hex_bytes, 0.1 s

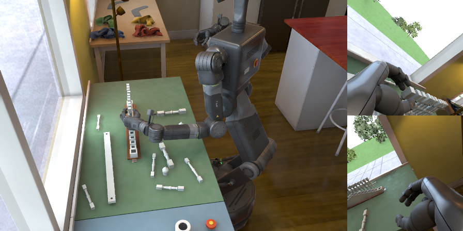R 169 816 1890, -32 50 -81, -93 0 37, 24, tips 15 27 124, 24 66 125, 6 66 125, -10 40 66, -22 39 59. L -223 923 1291, -18 7 98, 98 3 18, 24, tips 17 -28 124, 24 -67 126, 7 -67 125, -10 -42 58, -22 -41 52. Base. Camera 1893, 0 59 80, 100 0 0

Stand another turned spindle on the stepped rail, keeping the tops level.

800800800800800800BEF8008008008008008008008008008008008008008008008067FE7F7800800800BDB7F37FD7FE80080080080080080080181680F80180280C800800800
